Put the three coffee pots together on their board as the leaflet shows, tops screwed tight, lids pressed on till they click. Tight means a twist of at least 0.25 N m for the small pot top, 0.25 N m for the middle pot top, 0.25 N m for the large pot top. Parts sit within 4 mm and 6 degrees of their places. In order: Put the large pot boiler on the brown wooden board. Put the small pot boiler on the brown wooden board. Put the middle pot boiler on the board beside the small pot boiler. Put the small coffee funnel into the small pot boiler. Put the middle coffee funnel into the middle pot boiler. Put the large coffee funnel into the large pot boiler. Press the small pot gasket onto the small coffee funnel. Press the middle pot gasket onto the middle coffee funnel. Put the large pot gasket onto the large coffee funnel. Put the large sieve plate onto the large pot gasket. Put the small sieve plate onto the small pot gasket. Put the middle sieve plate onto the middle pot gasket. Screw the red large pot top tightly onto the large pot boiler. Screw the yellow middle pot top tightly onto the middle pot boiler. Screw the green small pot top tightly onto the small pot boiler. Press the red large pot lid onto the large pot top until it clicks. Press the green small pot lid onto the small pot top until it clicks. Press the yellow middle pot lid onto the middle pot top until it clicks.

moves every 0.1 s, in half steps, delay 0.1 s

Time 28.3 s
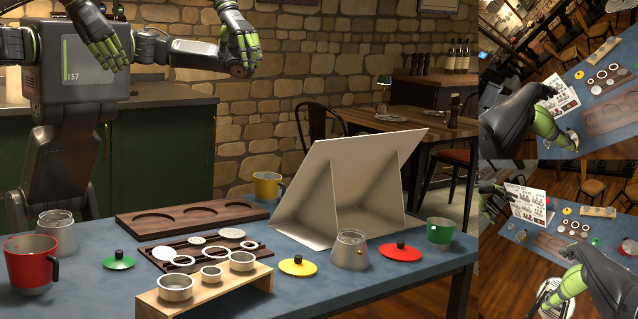C515 R424531626517566573564548441096t515488623i521606624m504606625r487607622l472604602e334522585 L500537645500600499438500579096t515512623i521394624m504394625r487393622l472396602e506542715

R518440541590528501500e473498504
R523428524595532503500e473500504
R528422500601538505500e470502505
R531420471606542509500e467502507
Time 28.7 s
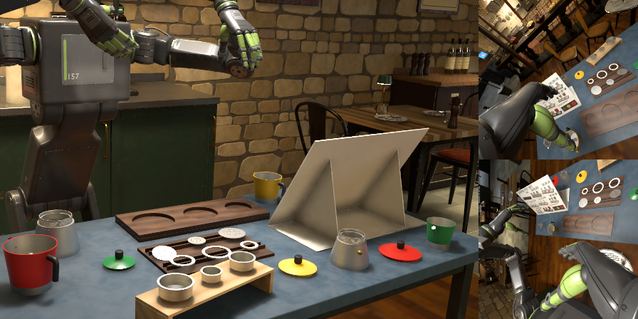C515 R429517636535509593554579472096t515488623i521606624m504606625r487607622l472604602e328521586 L500537645500600499438500579096t515512623i521394624m504394625r487393622l472396602e506542715

R532422441609546513500e469500507
R532432412612548516500e469500507
R527450386616550517500e471502508
R520474362617552518500e471506508
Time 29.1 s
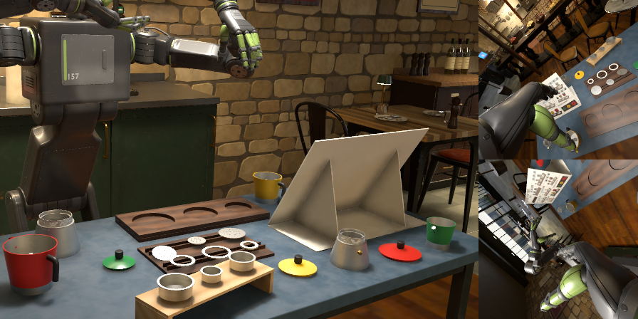C515 R439497619568444547545583532096t515488623i521606624m504606625r487607622l472604602e320521588 L500537645500600499438500579096t515512623i521394624m504394625r487393622l472396602e506542715

R510498343617554518500e471506508
R499526334620556517500e473504509
R483554336620558517500
R467578343619558514500 L499498502
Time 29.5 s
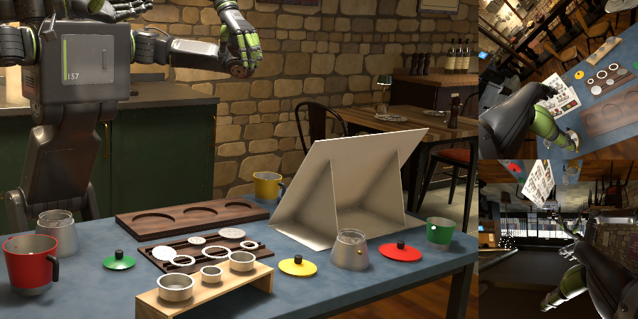C515 R441497586579445473556547568096t515488623i521606624m504606625r487607622l472604602e315521589 L500537645500600499438500579096t515512623i521394624m504394625r487393622l472396602e506542715

R456592360616558511500
R451600384613556508500
R450590414606556503500
R457578440599554500500
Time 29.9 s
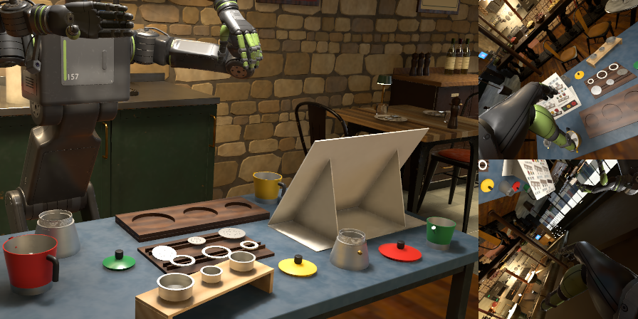C515 R432519553556505417583494556096t515488623i521606624m504606625r487607622l472604602e311523591 L500537645500600499438500579096t515512623i521394624m504394625r487393622l472396602e506542715

R464562465589550496500
R472550483582546494500
R477544498575544495500
R480538507570542497500
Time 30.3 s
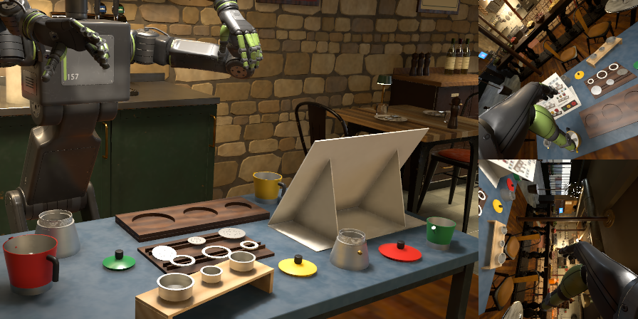C515 R422537543525562426595469507096t515488623i521606624m504606625r487607622l472604602e313523589 L500537645500600499438500579096t515512623i521394624m504394625r487393622l472396602e506542715

R479534515563540497500e525504491
R480530522556538499500e521508491
R482526525551534501500e520504493
R485518528545528500500e522500494
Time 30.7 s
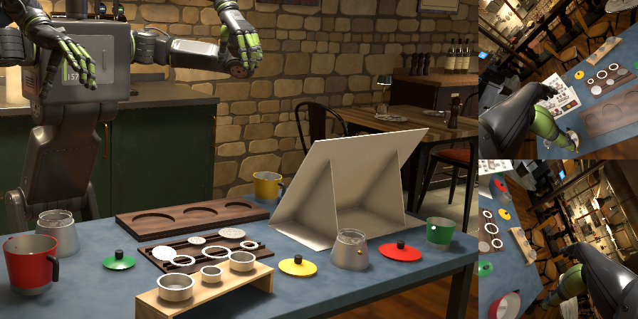C515 R417547548508593463588477459096t515488623i521606624m504606625r487607622l472604602e318523588 L500537645500600499438500579096t515512623i521394624m504394625r487393622l472396602e506542715

R486516529540526503500e515502495
R488512525533522504500e515502495
R491508522526518504500
R493506519520514504500
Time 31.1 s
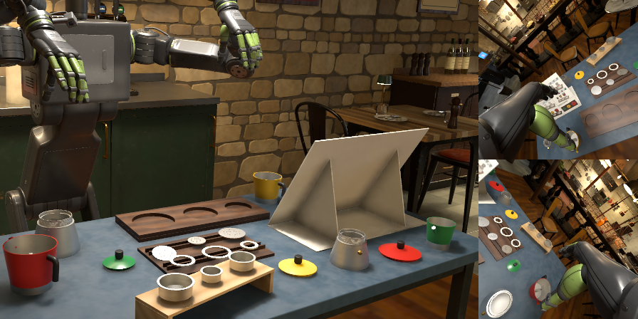C515 R414551554502600490579493439096t515488623i521606624m504606625r487607622l472604602e321524587 L500537645500600499438500579096t515512623i521394624m504394625r487393622l472396602e506542715

R494502515514510501500
R494500510508506501500
hold
hold
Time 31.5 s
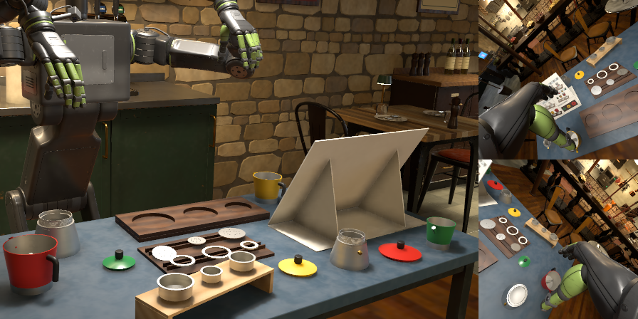C515 R413552557500600500575500434096t515488623i521606624m504606625r487607622l472604602e322523587 L500537645500600499438500579096t515512623i521394624m504394625r487393622l472396602e506542715

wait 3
R499496504
R499494504
hold
hold
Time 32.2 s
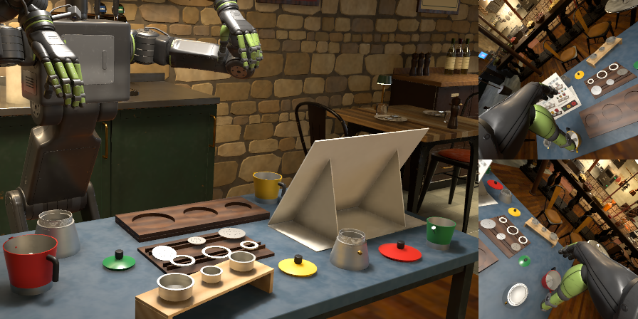C515 R413552557500600500575500434096t515488623i521606624m504606625r487607622l472604602e321523587 L500537645500600499438500579096t515512623i521394624m504394625r487393622l472396602e506542715

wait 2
L499500502499502497500e502496507
L500502504500506496500e503488519
L502508507501508492500e507480537
L505516510501512492500e509468555
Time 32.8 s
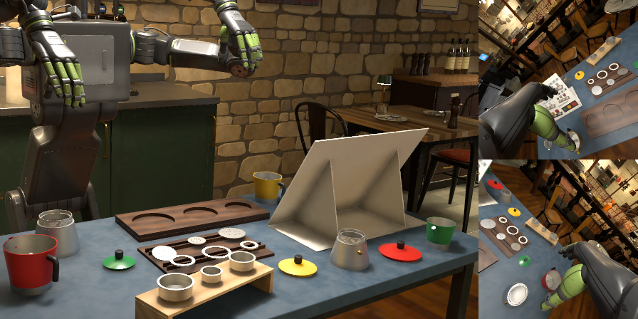C515 R413552557500600500575500434096t515488623i521606624m504606625r487607622l472604602e322523587 L500537645501600499440501580096t515512623i521394624m504394625r487393622l472396602e506541717

L505528515502514494500e504470566
L506534522501514498500e501472574
L506540528501512503500e498478577
L504542529500508506500e494480575
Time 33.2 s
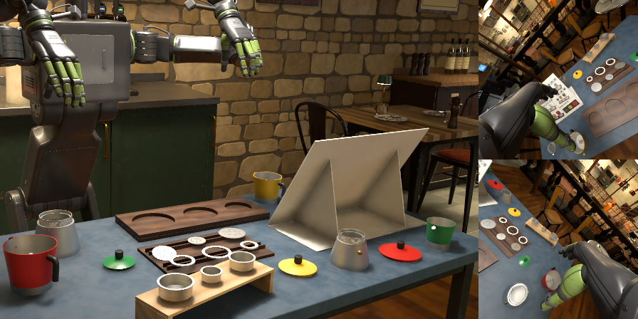C515 R413552557500600500575500434096t515488623i521606624m504606625r487607622l472604602e321523587 L501543648506600501448503585096t515512623i521394624m504394625r487393622l472396602e507534731

L502538527498506510500e492488564
L500528522498504510500e492492546
R499498502 L497514514
L498502506
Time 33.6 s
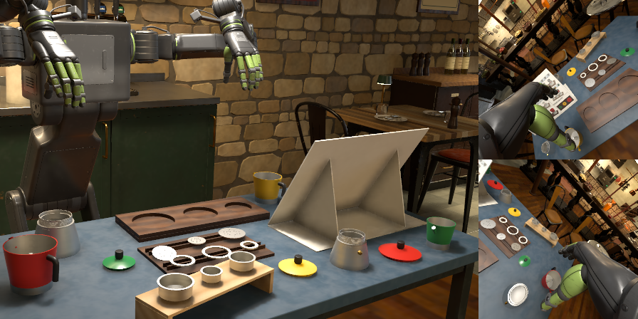C515 R413552557500600500575500434096t515488623i521606624m504606625r487607622l472604602e322523587 L502552654500600500452500588096t515512623i521394624m504394625r487393622l472396602e506531746

hold
hold
hold
hold
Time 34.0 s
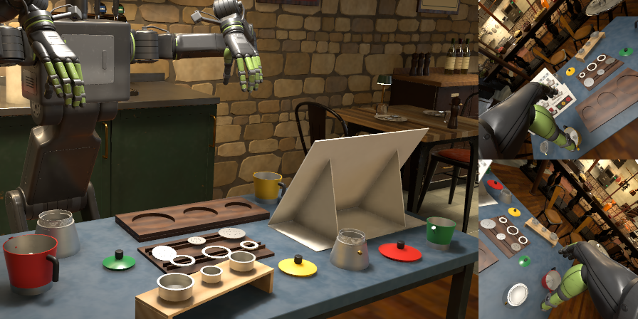C515 R413552557500600500575500434096t515488623i521606624m504606625r487607622l472604602e322523587 L502552654500600500452500588096t515512623i521394624m504394625r487393622l472396602e506531746

hold
L497498503
L497496503
hold
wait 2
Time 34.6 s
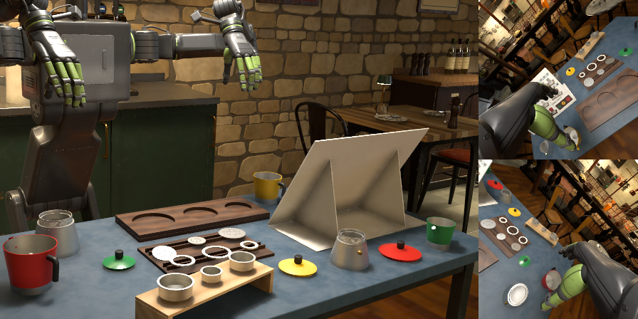C515 R413552557500600500575500434096t515488623i521606624m504606625r487607622l472604602e322523587 L502552654500600500452500588096t515512623i521394624m504394625r487393622l472396602e506531746

hold
Ri501500500r500489501l500498501
Ri502500500m501500500r500458494l502476507
Rm502500500r502436467l506446496
Ri502500500m502500500r503447447l507438468
Rr502475453l504461454
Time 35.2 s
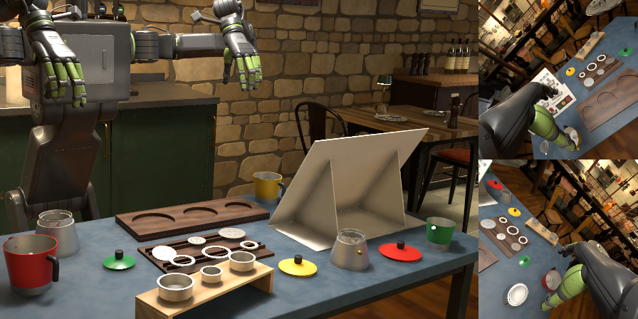C515 R413552557500600500575500434096t515488623i523606624m505606625r488552604l476565606e322523587 L502552654500600500452500588096t515512623i521394624m504394625r487393622l472396602e506531746

Rr501496475l502487464
hold
Rr500501497
R497506503500496500500r500500498l501500498
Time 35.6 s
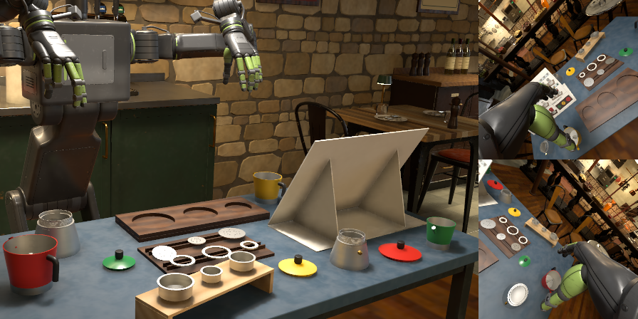C515 R413552557500600500575500434096t515488623i524605624m506606625r490540567l479539563e322523587 L502552654500600500452500588096t515512623i521394624m504394625r487393622l472396602e506531746

R494518504500490500500t500501500i500499500m500499500l500500496
R491542505500480500500t500505501i500492501m500495500
R489568506502470501500
R486592509503460499500t500507501m500495500r500501500
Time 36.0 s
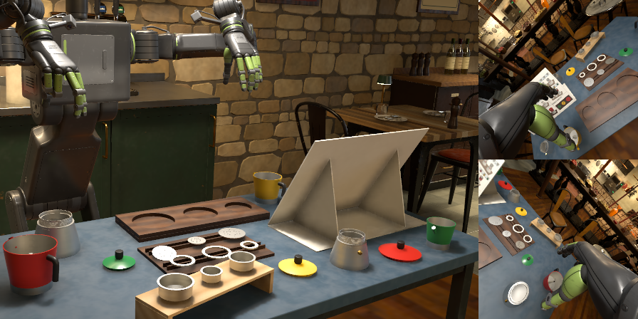C515 R412561558499600500584501445094t515492624i524599625m506602625r490540566l478539560e318528587 L502552654500600500452500588096t515512623i521394624m504394625r487393622l472396602e506531746

R483608511501452498500m500495500
R480616512500450500500t500505501i500498500m500498500
R480618512500448500500t500511502i500494501m500495501r500500498l501501498
R482616512500448500500t500501500i500501500m500499500r500500501l501500500 L499498504
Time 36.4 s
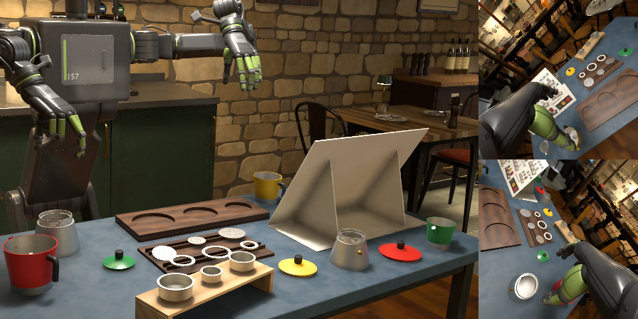C515 R408583560499600501597501475086t515497625i524596625m506599625r490540566l478539559e314536588 L502552654500600500452500588096t515512623i521394624m504394625r487393622l472396602e506531746

R483612511500452500500t500498499i500502500r500500501e506540500
R486598509500458500500r500500501e512530498
R488580508499468497500
R491554505498480499500t500499500
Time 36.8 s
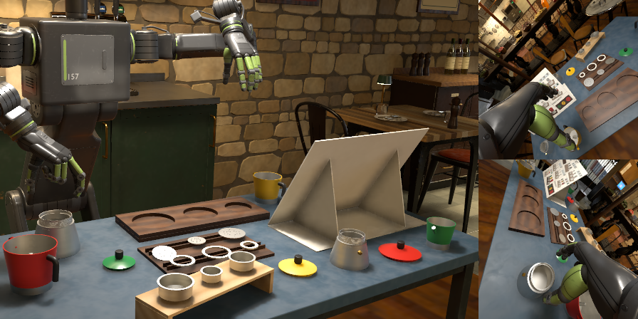C515 R405608562500600501599500511085t515497624i524597626m506598625r490540566l479539559e315546588 L502552654500600500452500588096t515512623i521394624m504394625r487393622l472396602e506531746

R495528502500490500500
R499510502
hold
R499498502
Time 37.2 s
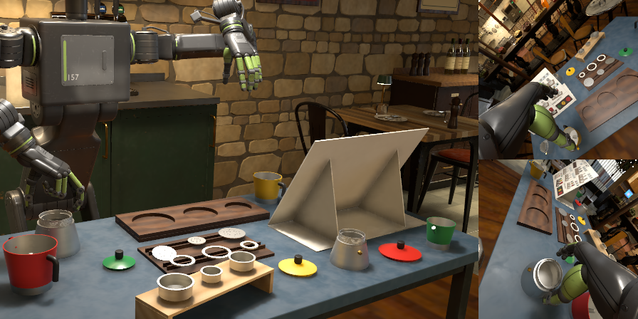C515 R405612562500600501599500515086t515497624i524597626m506598625r490540566l479539559e316548588 L502552654500600500452500588096t515512623i521394624m504394625r487393622l472396602e506531746

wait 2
R499498502
R500500504
R502504505
R504510506498500499500
R504516506
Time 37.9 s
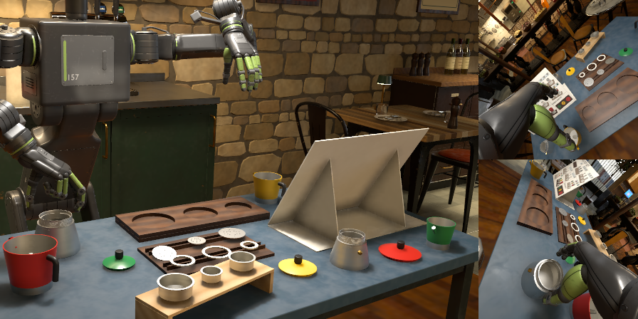C515 R405613563500600500599500515086t515497624i524597626m506598625r490540566l479539559e316548588 L502552654500600500452500588096t515512623i521394624m504394625r487393622l472396602e506531746

R502520505
R499520502
R497514501
R499508502t500506500i500495500m500494500
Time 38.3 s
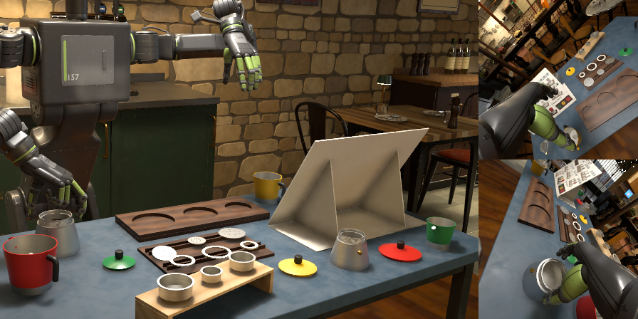C515 R406618563500600500599500515086t515497624i524597626m506598625r490540566l479539559e317550588 L502552654500600500452500588096t515512623i521394624m504394625r487393622l472396602e506531746

R499504502500502500500t500512500i500489500m500488500
Ri500489500m500488500
Rt500502500i500499500m500499500
Rt500509500i500498500m500497499r500500498l500501499
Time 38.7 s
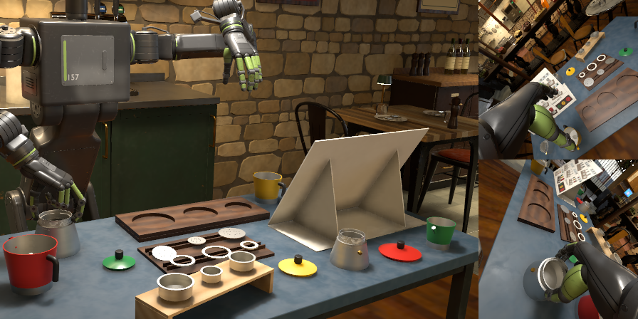C515 R406619563500600500599500514069t515505624i524589626m506589625r490540566l479539559e317551588 L502552654500600500452500588096t515512623i521394624m504394625r487393622l472396602e506531746

Rt501518499i499494500m500492499r500500497l500500497
Rt501523499i499490500m500489499
R499496502t501520499r500500497l501500497
R501490503t501522498i499488500m500487499r500500497
R503484503l501501498
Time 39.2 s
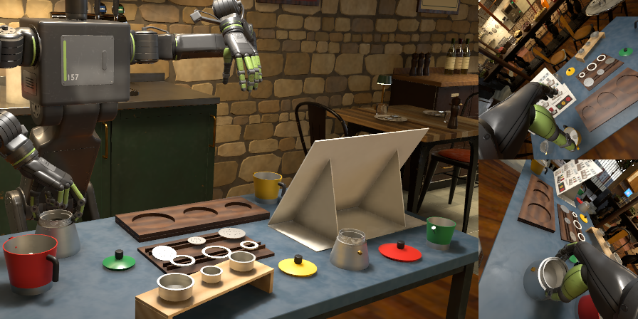C515 R405619563500600500599500514065t515508625i524588626m506588625r490540562l479539556e317551588 L502552654500600500452500588096t515512623i521394624m504394625r487393622l472396602e506531746

R515474512r500500497l500500498
R531468525l500500498
R555464545
R575466560r500501497l500501498e549486485
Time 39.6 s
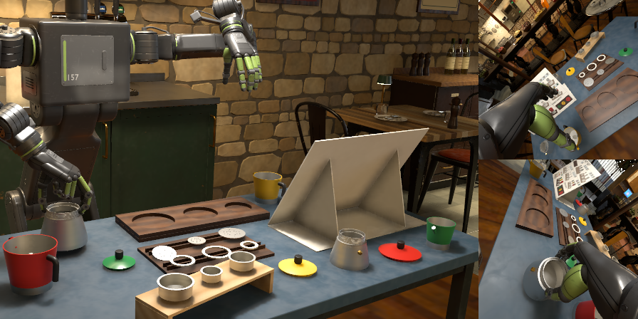C515 R412613568500600500599500514065t515508625i524587626m506588626r490540559l479539553e320549587 L502552654500600500452500588096t515512623i521394624m504394625r487393622l472396602e506531746

R590470572e567488483
R599472577e577492485
R600476580e589494488
R600474578r499501499l500501499e593496493
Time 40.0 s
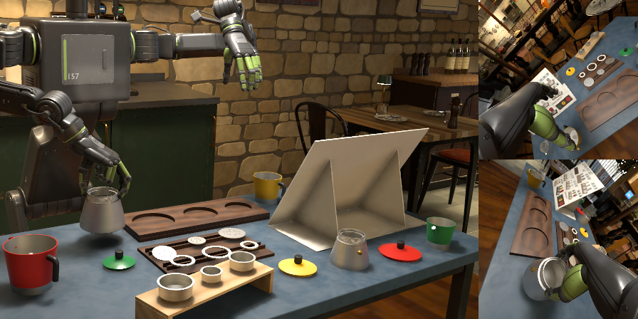C515 R431609582499600500599500514065t515508625i524587626m506588626r490541557l479540552e331547584 L502552654500600500452500588096t515512623i521394624m504394625r487393622l472396602e506531746

R597476577e597494499
R590478572501498498500e597494506
R569488559r500502499l500501500e578498509
R550494541
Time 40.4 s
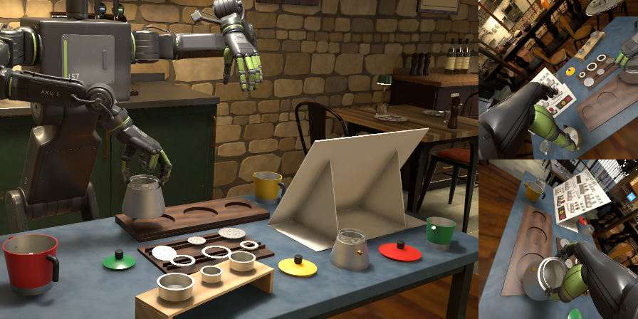C515 R453605599499600501599500515065t515508625i524587626m506588626r490542556l478541551e355546584 L502552654500600500452500588096t515512623i521394624m504394625r487393622l472396602e506531746

R525502523
R509504510
hold
hold
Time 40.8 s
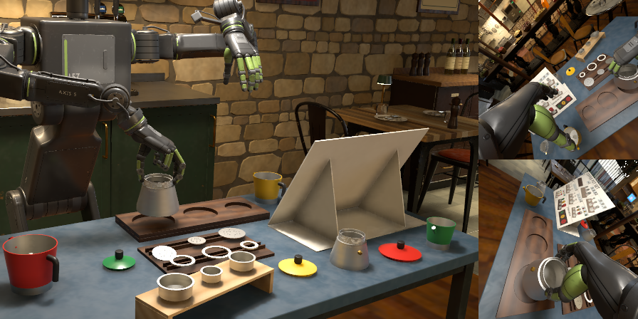C515 R458606602500600501599500515065t515508625i524587626m506588626r490543556l478542551e360547585 L502552654500600500452500588096t515512623i521394624m504394625r487393622l472396602e506531746

hold
hold
hold
hold
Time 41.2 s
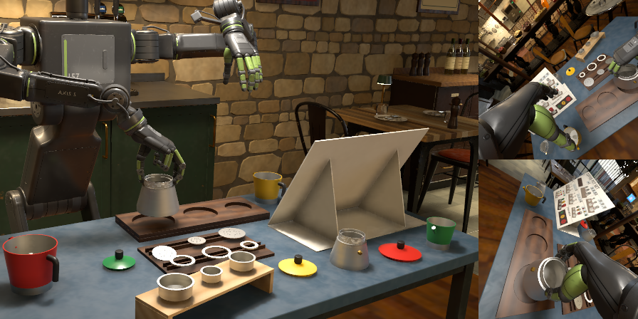C515 R458606602500600501599500515065t515508625i524587626m506588626r490543556l478542551e360547585 L502552654500600500452500588096t515512623i521394624m504394625r487393622l472396602e506531746

hold
hold
R496496500
R494496500
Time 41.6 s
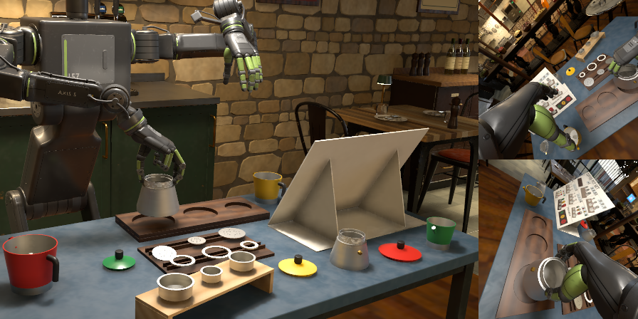C515 R457606602500600501599500515065t515508625i524587626m506588626r490543556l478542551e360547585 L502552654500600500452500588096t515512623i521394624m504394625r487393622l472396602e506531746

hold
hold
Rt500522497m501488498
hold
R497500503
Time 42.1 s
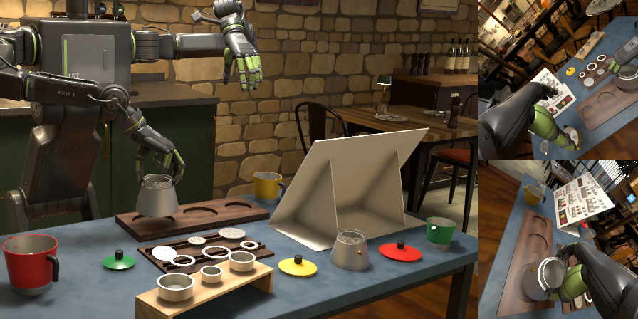C515 R457606602500600501599500515065t515508624i524587626m506588625r490543556l478542551e359547585 L502552654500600500452500588096t515512623i521394624m504394625r487393622l472396602e506531746

R494504504498500499500
R490514509
R487524512496500500500t500520498i499491499m500489498
R485528511496500500500t500519499
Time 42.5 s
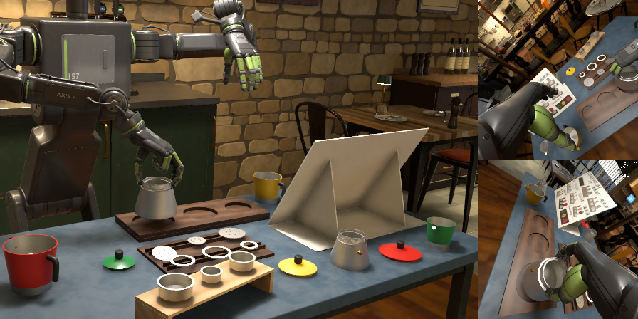C515 R456610604500600499599500515065t515507624i524587626m506588625r490543556l478542551e359548585 L502552654500600500452500588096t515512623i521394624m504394625r487393622l472396602e506531746

R488524508t500518499i499492500m500490499
R493520506498500499500t501517499i499493500m500491499
R497518503t501516499
R497512501t501517499
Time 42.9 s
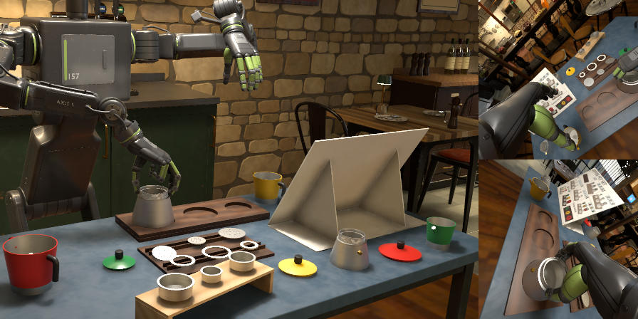C515 R455615605500600497599500515065t514507624i524587626m506588625r490543556l478542551e358551586 L502552654500600500452500588096t515512623i521394624m504394625r487393622l472396602e506531746

R497506501t501518499
R497504501t500509500i499496500m500495500
R497502501500502500500t500501500i500501500m500500501
R497500501t500498500i500503500m500502500
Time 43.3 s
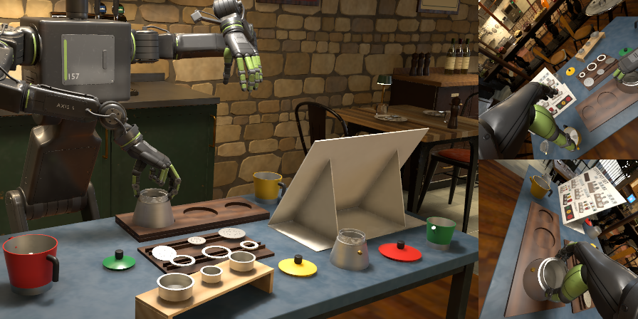C515 R455617605500600497599500515066t514506624i524587625m506588625r490543556l478542551e358552586 L502552654500600500452500588096t515512623i521394624m504394625r487393622l472396602e506531746

R497498501500502500500t500496500i500505500m500505500
Rt500490500i500510500m500510499r500499502l500499501
R496496500t501490500i500508500m500508500r500496504l501498505
Rt501494500r500499505l500499503
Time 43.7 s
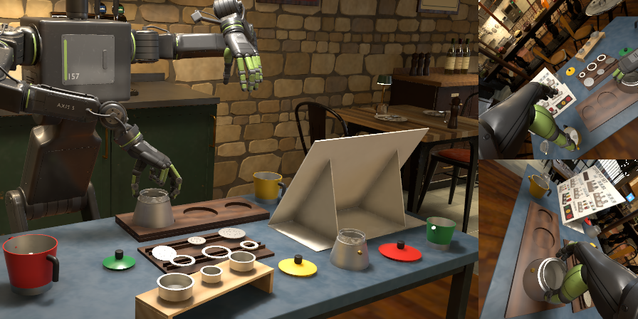C515 R455617605500600497599500514085t514497624i524596626m506597625r490542557l478541552e358552586 L502552654500600500452500588096t515512623i521394624m504394625r487393622l472396602e506531746

Rt501499500r500499503l501498505
Rr500501505l501499504
Rt500501500l501499504
Rl500500502
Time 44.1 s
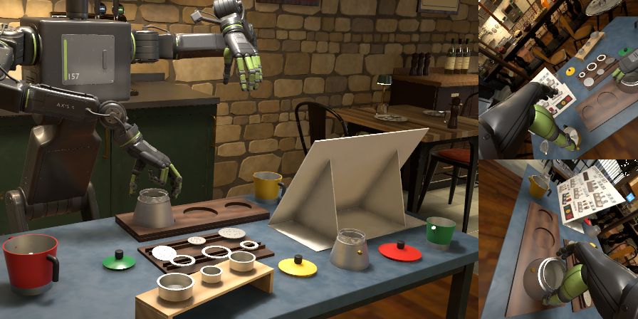C515 R454617605500600497599500514087t515496624i524597626m506598626r490541562l479539557e358552586 L502552654500600500452500588096t515512623i521394624m504394625r487393622l472396602e506531746

Rm500499500r500500502l500500502
R497496501 Li501500500r500508501l500501501
Li502500500m501500500r500538496l502520507
Rr500499501 Lm502500500r502563471l505552499
Li502500500r502555450l507563472
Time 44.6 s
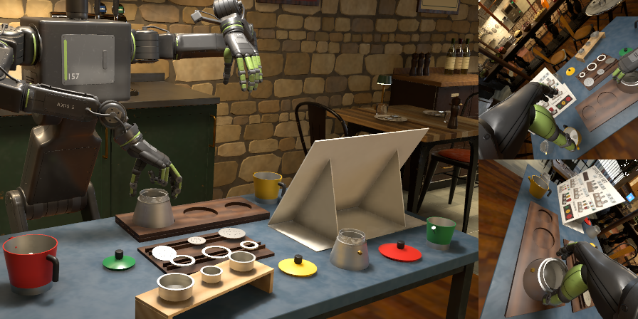C515 R455616605500600497599500514086t515496624i524597626m506597626r490541565l479539560e358552586 L502552654500600500452500588096t515512623i522395624m504394625r487417621l473407607e506531746

Lr502529451l505543452
Lr501506472
Ll500500480
Lr501499497
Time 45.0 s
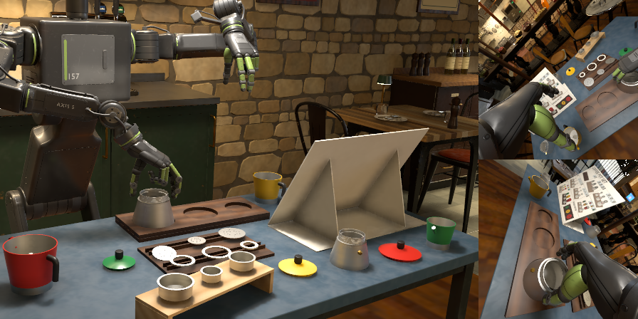C515 R455616605500600497599500514086t515496624i524597626m506597626r490540566l479539560e358552586 L502552654500600500452500588096t515512623i524395624m506394625r490460569l478461563e506531746

R498496499 L501502503r500500498l501500498
R498490499 L510510506
R493478497e495484496 L526524515t500489501i500515501m500512500r500500499
R480466492e480476492 L546542525t500488501
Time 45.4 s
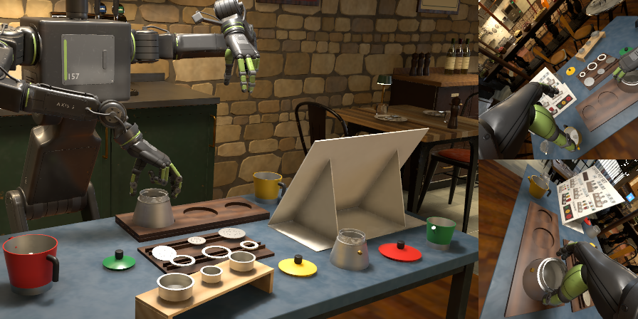C515 R455616605500600497599500514086t515496624i524597626m506597626r490540566l479539560e358552586 L503553655500600500452500588096t515512623i524395624m506394625r490460567l479461560e505531748

R463454479500504500500e459472488 L563556536t500487501i500513500m500512500
R442444467502506501500e440470487 L575566540t500489500i500503500m500511500
R423438455502506501500e418468489 L580572542t500494500i500505500m500505500
R413436447503506499500e405468495 L580574542t500495500i500504500m500505500
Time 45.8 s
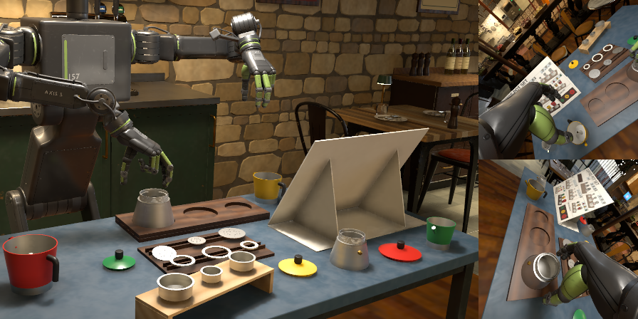C515 R447607600500600498599501511086t515496624i524597626m506597626r490540566l479539560e350546584 L517565662500600500452500588073t515498624i524410625m506408625r490460566l479461560e503536758

R407438442502508501500e407472502 L583574541t500496500i500502500m500501500
R405438441502508501500e408474509 L583574541t500488500i500505500m500506499r500500498l500500498
R407438442502508501500e411472514 L582574543498500499500t500496500i500502500m500502500r500500499l500500499
R407438442502508501500 L584574544t500502500i500501500r499500500l500500501
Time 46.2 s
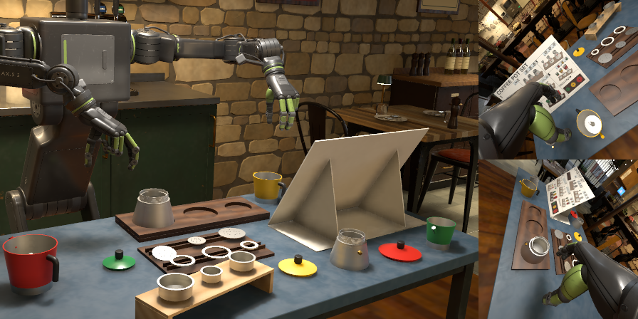C515 R425591587500600499600500505086t515496624i524597626m506597626r490540566l479539560e323537585 L538584672500600500452500588058t515488624i524415626m506415625r490460565l479461559e499539765

R412442446502508501500 L584574544i500498500r500500501l500500501
R420446451502508501500 L583572541500500500500
R438458461502506501500 L581572540
R459472473 L580570538
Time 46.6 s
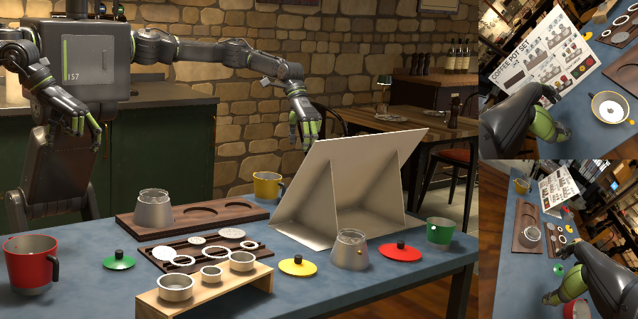C515 R409581577501600500600499499086t515496624i524597626m506597626r490540566l479539560e311535589 L555599680499600500452500588062t515492624i524415625m506414625r490460566l479461560e500542763

R477484487501502503500 L569564533
L552556527499500497500
R496498500 L534540518
L513522510
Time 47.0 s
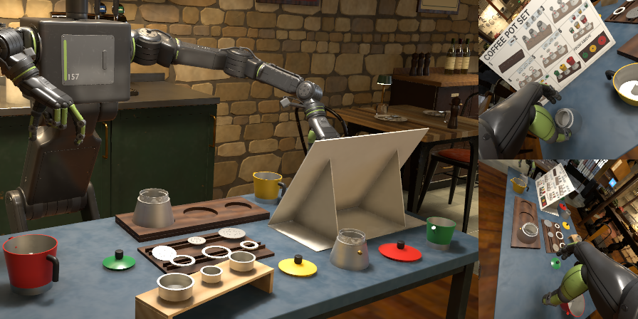C515 R404577573500600500600500497086t515496624i524597626m506597626r490540566l479539560e307535591 L571615688499600500452500588063t515492624i524415625m506414625r490460566l479461560e503549754

L501508503
L497500501
hold
hold
